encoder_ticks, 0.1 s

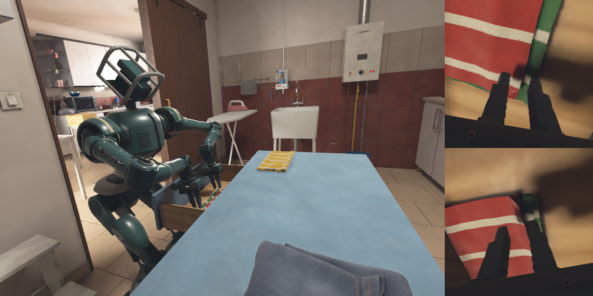R joints 76 19 -106 118 -125 82 15, 337 -20 671, 23 0 -97, -97 0 -23, 22. L joints 61 59 -93 133 46 -78 -11, 335 202 667, 23 0 -97, -97 1 -23, 22. Torso joints 242. Base. Camera 837 -788 1172, -40 88 -25, 91 40 -8
2908,2261,847,3391,626,2987,2221,22,2745,2718,985,3561,2574,1163,1927,22,242,0,0,2048

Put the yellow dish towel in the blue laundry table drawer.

2928,2265,870,3402,662,3002,2212,22,2769,2724,1005,3572,2620,1142,1915,22,242,0,0,2048
